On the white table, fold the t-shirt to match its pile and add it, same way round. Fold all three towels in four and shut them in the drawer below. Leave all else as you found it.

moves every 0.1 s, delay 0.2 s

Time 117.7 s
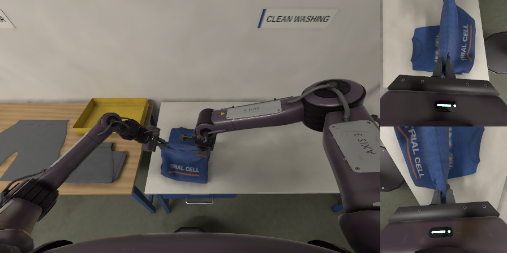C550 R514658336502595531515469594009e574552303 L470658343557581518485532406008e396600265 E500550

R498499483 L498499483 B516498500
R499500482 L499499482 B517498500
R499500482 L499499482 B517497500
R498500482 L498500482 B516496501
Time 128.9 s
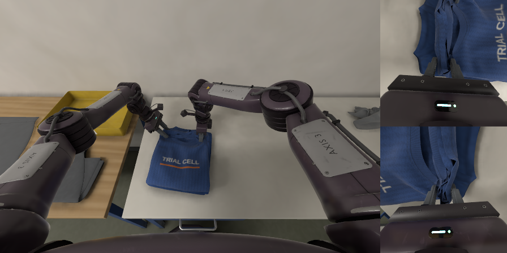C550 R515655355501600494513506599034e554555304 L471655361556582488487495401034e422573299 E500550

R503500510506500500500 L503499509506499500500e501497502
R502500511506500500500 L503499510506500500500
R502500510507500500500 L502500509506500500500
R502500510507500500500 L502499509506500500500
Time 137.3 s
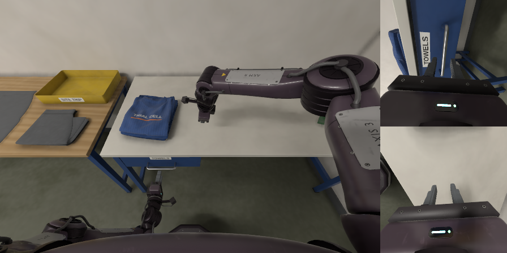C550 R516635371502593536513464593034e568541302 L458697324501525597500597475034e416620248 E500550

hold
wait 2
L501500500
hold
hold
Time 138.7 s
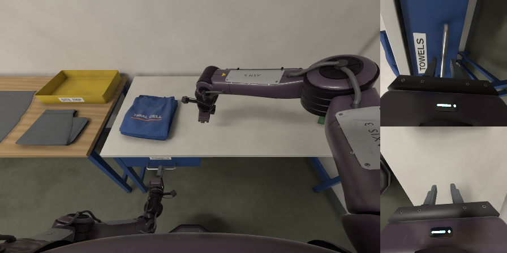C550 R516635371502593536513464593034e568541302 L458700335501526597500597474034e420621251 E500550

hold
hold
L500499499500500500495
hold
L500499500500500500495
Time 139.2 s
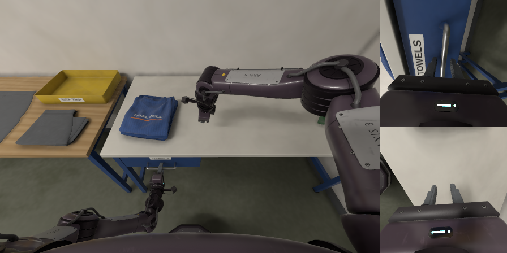C550 R516635371502593536513464593034e568541302 L458701338501526597500597474034e422621252 E500550

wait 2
L500499499500500500495
hold
L500499499500500500495
hold
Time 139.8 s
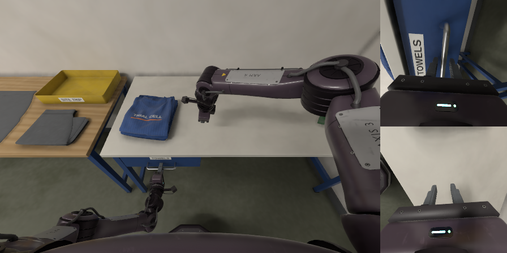C550 R516635371502593536513464593034e568541302 L458701338501526597500597474029e422621252 E500550

hold
L501499499500500500495
hold
L500499499500500500495
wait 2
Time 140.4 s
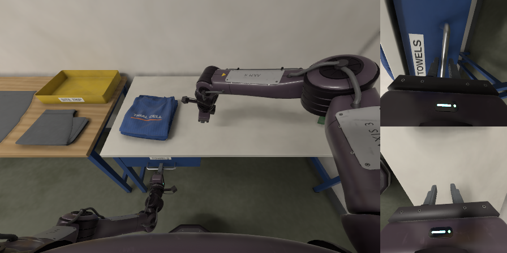C550 R516635371502593536513464593034e568541302 L458701338501526597500597474024e421621252 E500550

L500499499500500500495
hold
L501499500501500500495
hold
L501499499500500500496
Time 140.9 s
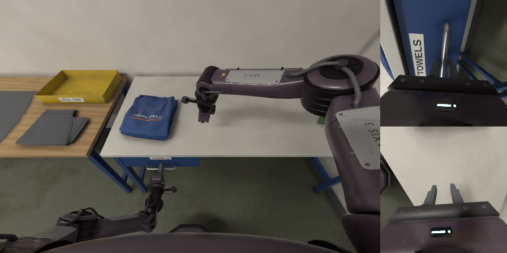C550 R516635371502593536513464593034e568541302 L458701338501526597500597474014e422621252 E500550

hold
L500499499500500501496
hold
L500500499500500500497
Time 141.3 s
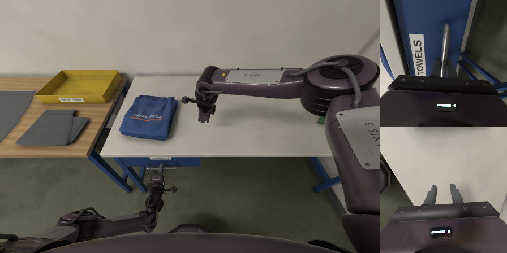C550 R516635371502593536513464593034e568541302 L458700338501526597500597474012e422621252 E500550

hold
L500500499500500500496
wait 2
L500500496
L500500492
L500500489
L500500487
L500500482
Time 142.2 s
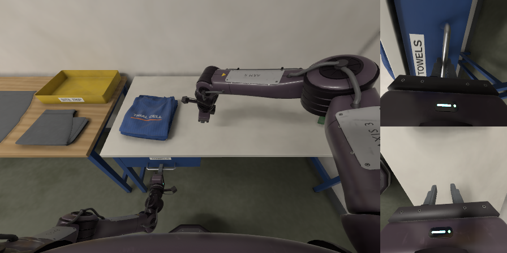C550 R516635371502593536513464593034e568541302 L458700336501525597500597475012e421621251 E500550

L500500476
L500500473e496501493
L500500473
L500500474
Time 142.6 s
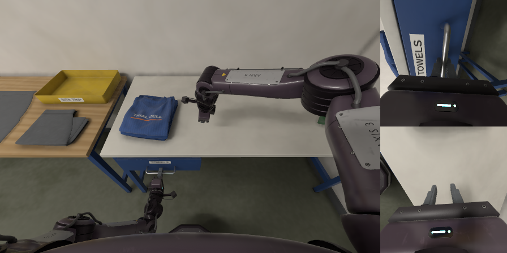C550 R516635371502593536513464593034e568541302 L458700329501526597500597474012e419621248 E500550

L500500473
L500501473
L500501473e498502483
L500501473e498502479
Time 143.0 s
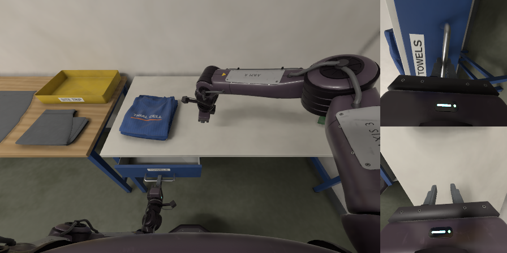C550 R516635371502593536513464593034e568541302 L458700317501525597500597475012e418622244 E500550

L500501472e499502479
L500501473e499502480
L500501473e500501479
L501501473e500500479
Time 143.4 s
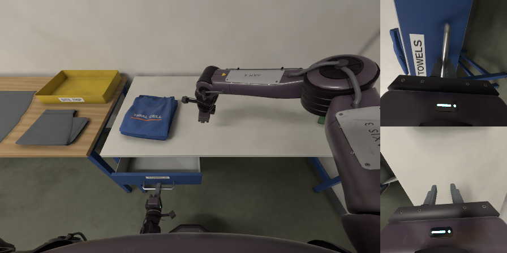C550 R516635372502593536513464593034e568541303 L458700308501525597500597475012e417623235 E500550

L501501472e501500479
L501501472e501500479
L501501473e502499479
L501501473e503498479
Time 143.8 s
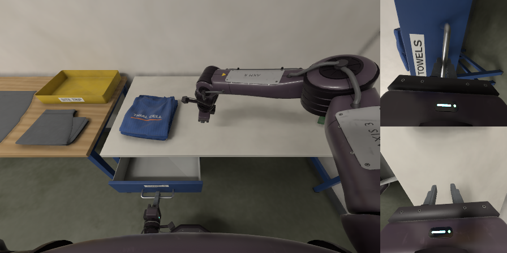C550 R516635372502593536513464593034e568541303 L458700297501525597500597475012e417623226 E500550

L501501473e503498478
L501501472e503498478
L501501472e504497479
L501501473e505496479
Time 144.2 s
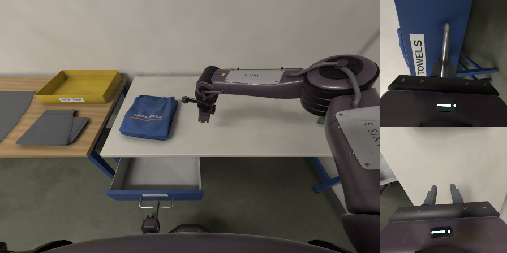C550 R516635372502593536513464593034e568541303 L458700287501525597500597475012e418622217 E500550

L501501474e506496480
L501501480e505497485
L501501487e503498490
L501501492e502498493
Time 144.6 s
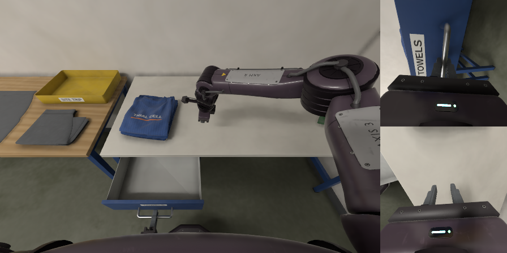C550 R516635372502593536513464593034e568541303 L458700277501525597500597475012e420620209 E500550

L501501492e503498493
hold
hold
hold
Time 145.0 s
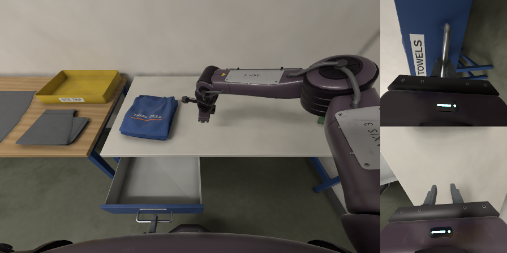C550 R516635372502593536513464593034e568541303 L458700274501525597500597475012e421620206 E500550

hold
L501501493
L501501490
L501501488e503497490
L501501488e504497488
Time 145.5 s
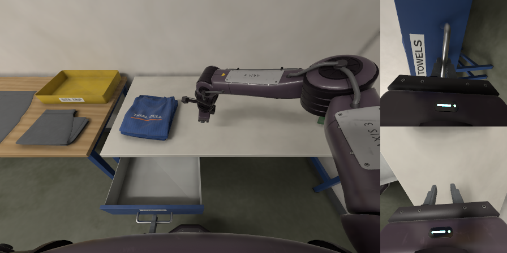C550 R516635372502593536513464593034e568541303 L458700273501525597500597475012e421620205 E500550

L501501488e504497491
L501501489e504497492
L501501489e504497492
L501501489e504497492
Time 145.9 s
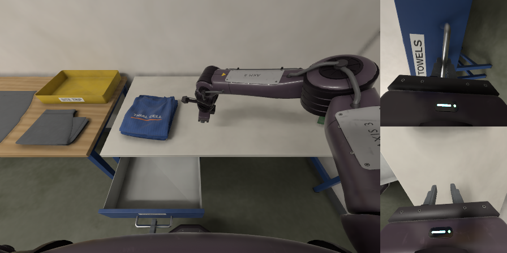C550 R516635372502593536513464593034e568541303 L458700269501525597500597475012e423618201 E500550

L501501489e504497492
L501501488e504497492
L501501488e504497492
L501501488e504497492
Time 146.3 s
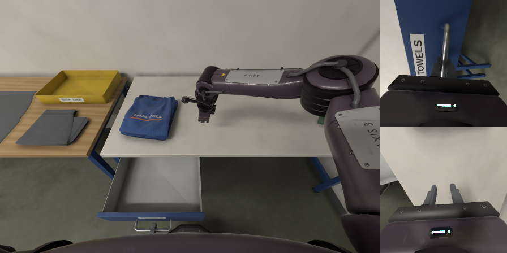C550 R516635372502593536513464593034e568541303 L458700265501525597500597475012e424617198 E500550

L501501489e504497493
L501501489e504497493
L501501489
L501501489
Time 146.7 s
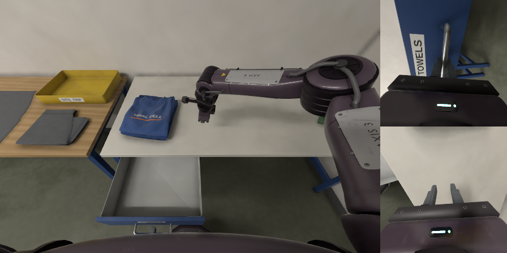C550 R516635372502593536513464593034e568541303 L458700261501525597500597475012e426616195 E500550

L501501492
hold
hold
L501501498499500500528
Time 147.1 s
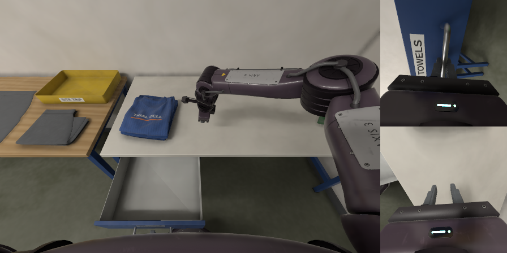C550 R516635372502593536513464593034e568541303 L458700259501525597500597475012e427616194 E500550

hold
hold
hold
hold
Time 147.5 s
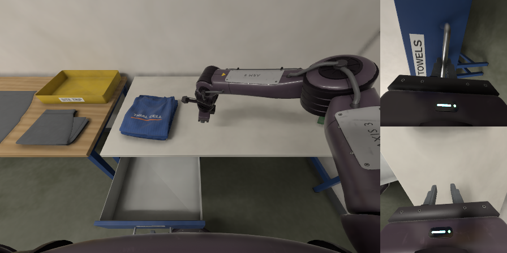C550 R516635372502593536513464593034e568541303 L458700259501526597500597474012e426615194 E500550

hold
hold
hold
hold
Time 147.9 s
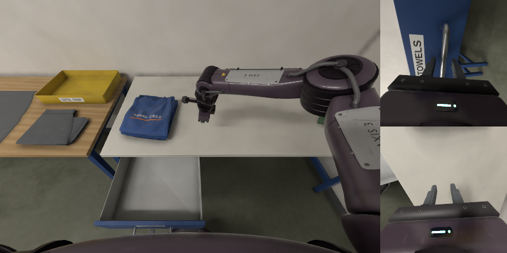C550 R516635372502593536513464593034e568541303 L458701259501526597500597474040e426615194 E500550

L500499499
L499499497
L497497488
L495494480e502491484
L494493475e504488480
L493491476500499499500e500487482
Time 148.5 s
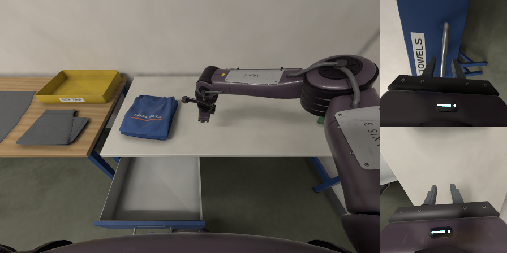C550 R516635372502593536513464593034e568541303 L457699254501526596500596474040e426613190 E500550

L490482488497497495500e478481484
L487472501494495490500e457473487
L486466506492495487500e451469493
L486465506492495486500
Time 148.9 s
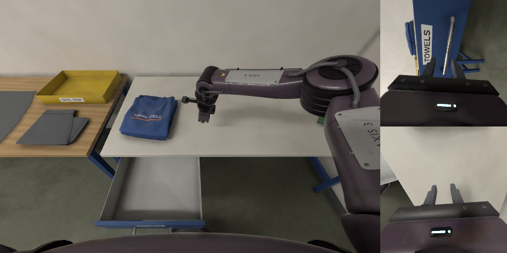C550 R516635372502593536513464593034e567541303 L452691249499531595509595469040e417605183 E500550

L486465506492495487500
L487465507492495487500
L487465507493495487500
L488467509493494487500e465474517
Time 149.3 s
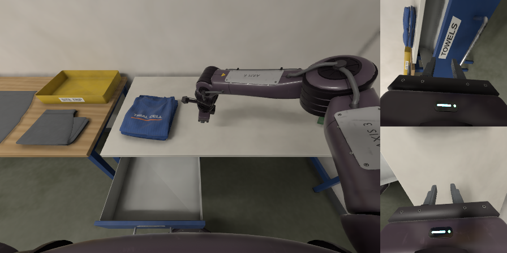C550 R516635372502593536513464593034e568541303 L446676252499544590530586458040e398590184 E500550

L491474518493491487500e472485522
L494482528494489488500e482495520
L495485533494489489500e485500522
L495486534494488489500e486502522
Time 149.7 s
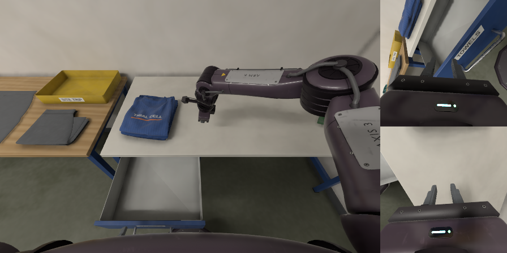C550 R516635372502593536513464593034e568541303 L442665260498554584551573455040e386583192 E500550

L494486533494488489500
L494486533494488488500
L496486533494489488500
L496485533493489488500
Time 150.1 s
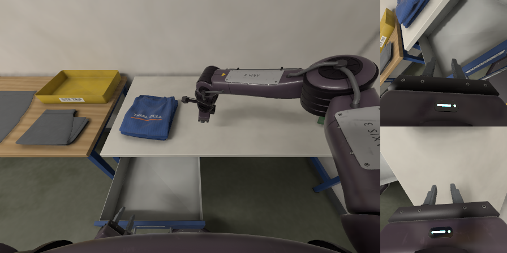C550 R516635372502593536513464593034e568541303 L439659275494563577571557459040e381582201 E500550

L496485532493489489500
L496486531494489489500
L497487528494490490500
L498488525495491491500
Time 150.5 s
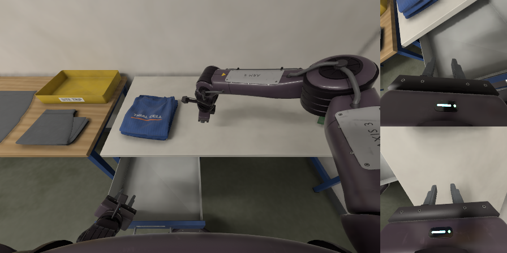C550 R516635372502593536513464593034e568541303 L437653290493572569586539468040e376581210 E500550

L498489522496492491500
L499491518496493493500
L500493515496494494500
L501493514497495494500e499497504
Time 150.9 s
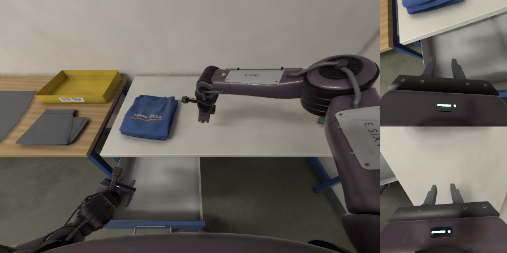C550 R517635372502593536513464593034e568541303 L436648301494577563594526477040e371570222 E500550

L499494513496494494500e506520493
L497493514496493494500e512538489
L496493515496494493500e517544496
L498494515495494493500e516543509
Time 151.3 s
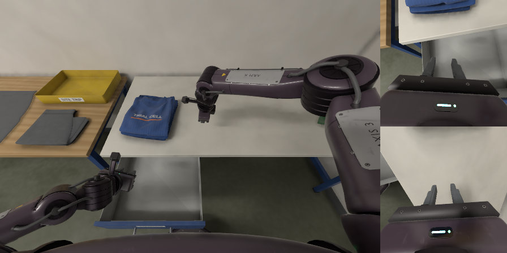C550 R517635372502593536513464593034e568541303 L435645308495581559597517485040e372575221 E500550

L498493519495492493500e518542524
L498489525494491491500e518537537
L498490522494492491500e513522538
L499494510e505507523
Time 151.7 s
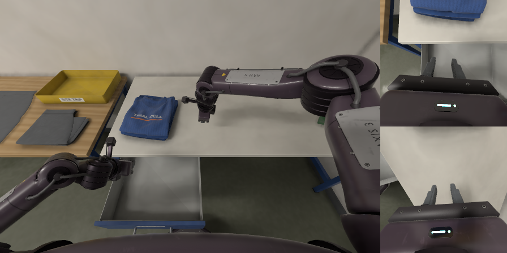C550 R517635372502593536513464593034e568541303 L433640320500585552600502497040e379592229 E500550

L500498500e502502508
L500499497e502500503
hold
R501500499
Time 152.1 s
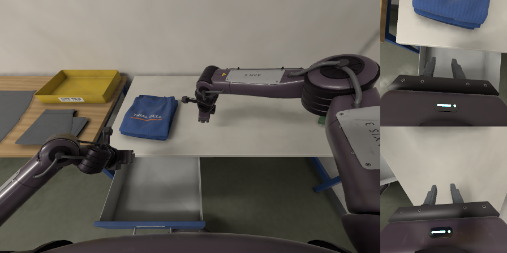C550 R516634371502593536513464593034e569541302 L433640321500586550600500499040e380593234 E500550

R497502499500499501500
R490504497501498503500
R481506494501497506500
R473508491502496508500e501516502
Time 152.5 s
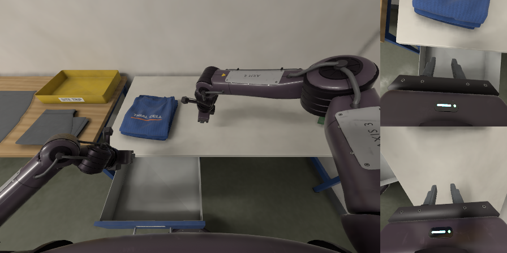C550 R514636371499593536512464593034e568542302 L433640321500586550600500499040e380593234 E500550

R465509489502496510500e503522501
R458508488503496513500e503524501
R454505488504496516500e505526499
R450500486505498518500e507531498
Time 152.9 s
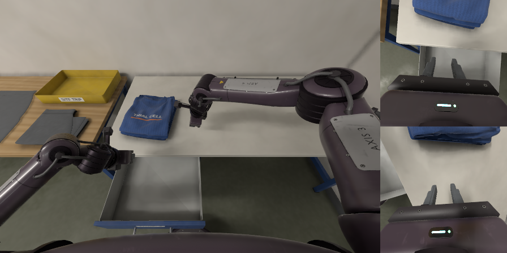C550 R499639367483591539512463592034e570550303 L433640321500586550600500499040e380593235 E500550

R449493486506500520500e508535496
R452486489506502521500e507536494
R457479492506505523500e507536492
R465473496506509524500e509540488
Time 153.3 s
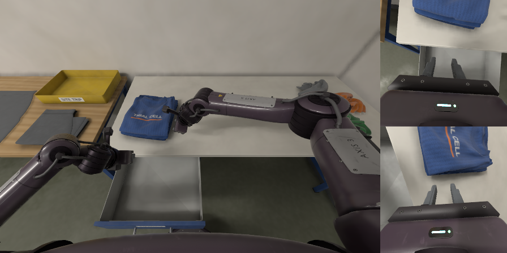C550 R474636362455576547526460588034e573564301 L433640321500586550600500499040e380593234 E500550

R476468500506513523500e510542485
R490466503505516522500e509540482
R502467504503518520500e509540479
R512472502502519518500e507540476
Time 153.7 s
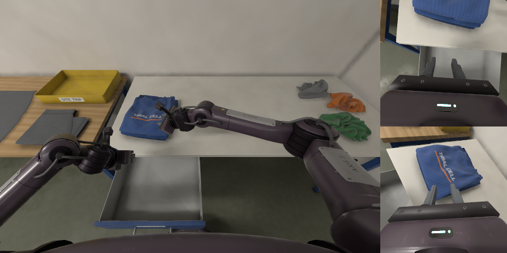C550 R465624362445557561552466579034e577581295 L433640321500586550600500499040e380593234 E500550

R520478499500520515500e505540473
R527484495497519511500e503537471
R532490490495518508500e502535468
R535495486494517506500e501533466
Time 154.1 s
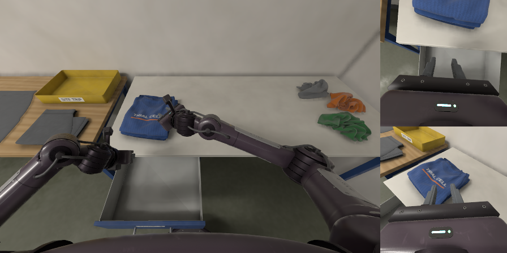C550 R473614363454546576578481559034e580598283 L433640321500586550600500499040e380593235 E500550

R538500483492517505500e500530465
R542504482491516503500e499526465
R544507480490515502500e499523465
R545509478489514501500e499519466
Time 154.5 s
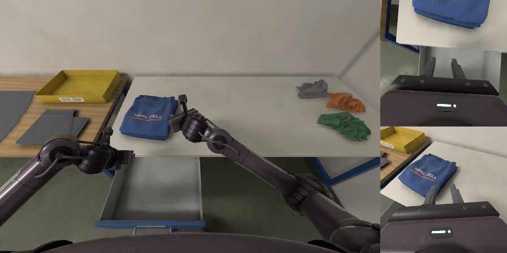C550 R490614356470553579592493539034e580612267 L433640321500586550600500499040e380593235 E500550

R546510477489514500500e499516466
R544511475489513499500e500512468
R541512474488511499500
R538511475489510499500
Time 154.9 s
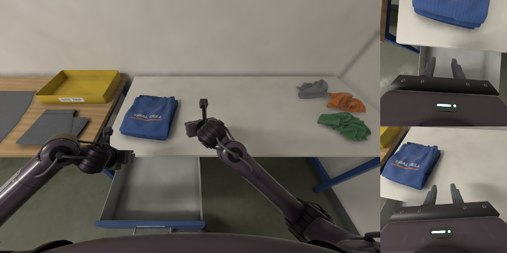C550 R510619346486566574598499520034e580620251 L433640321500586550600500499040e380593235 E500550

R535510475490509499500
R531509477491508499500
R525508479492506499500
R519506482494505499500e499503485
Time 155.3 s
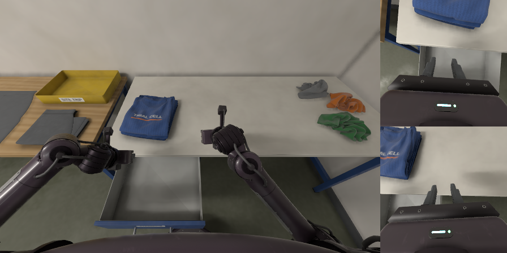C550 R525624335496577564600501506034e581622240 L433640321500586550600500499040e380594235 E500550

R515504486495504499500e499502489
R510502491
R505501495498501500500
R502501497499501500500
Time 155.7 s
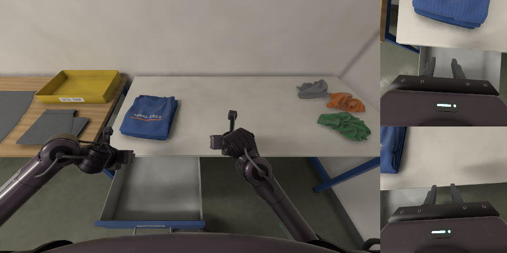C550 R532626330500581558600500500034e581623234 L433640321500586550600500499040e380594235 E500550

hold
hold
R501499499
R501499499
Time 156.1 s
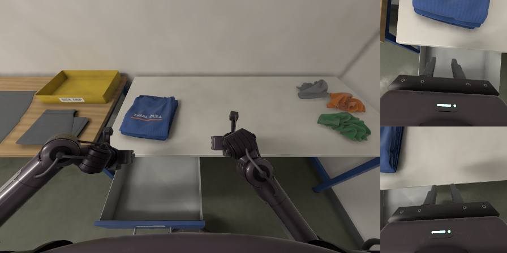C550 R532626329500582557600500499034e581623234 L433640321500586550600500499040e380594235 E500550

B501498500
B503494500
B506488500
B509482500
B511476499
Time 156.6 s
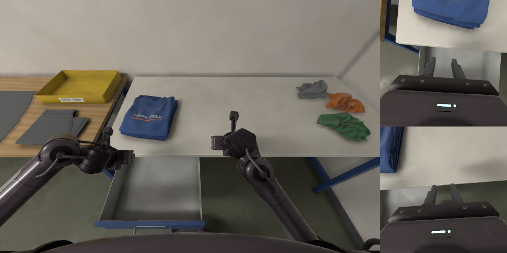C550 R533626329501582557600500499034e582623234 L433640322500586551600500499040e382594236 E500550

B514471499
B516466500
B518461500
B521456500
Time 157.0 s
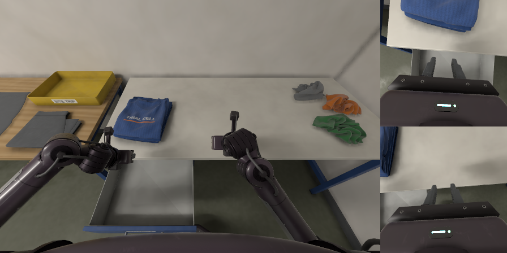C550 R533626329500582557600500499034e583623235 L433640322500586550600500499040e383594237 E500550

B523452499
B524449499
B526446499
B528443500
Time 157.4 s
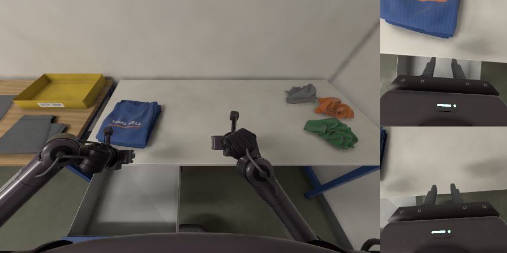C550 R533626329500582557600500499034e584623235 L433640322500586550600500499040e384594237 E500550

B528440500
B529438499
B530437499
B531436499
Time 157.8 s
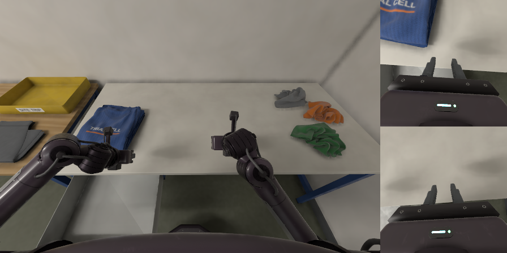C550 R532626329500582557600500499034e585623235 L433640321500586550600500499040e384594237 E500550

B531435499
B531435499
B530436500
B530437500
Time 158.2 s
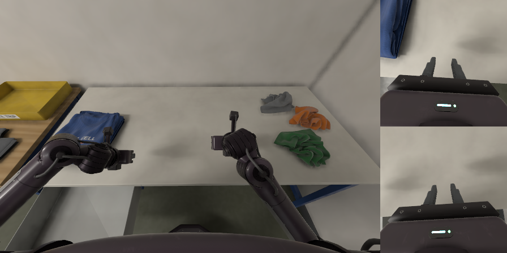C550 R532626329500582557600500499034e581623234 L433640321500586550600500499040e380594235 E500550

B529439499
B528441499
B527443499
B525447499
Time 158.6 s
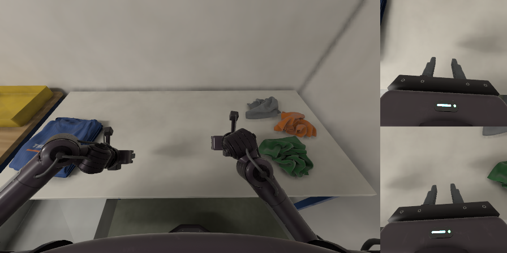C550 R532626329500582557600500500034e584623235 L433640321500586550600500499040e383593236 E500550

B524450499
B522454500
B520458500
B518463500
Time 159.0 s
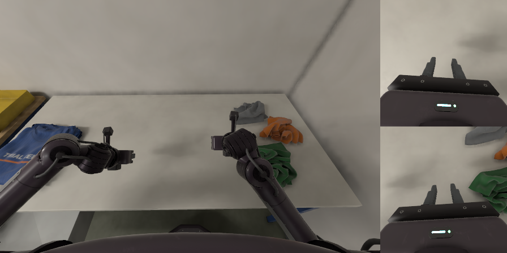C550 R532626329500582557600500500034e580623233 L433640321500586550600500499040e380593235 E500550

B515468500
B513473500
B510479499
B508484499
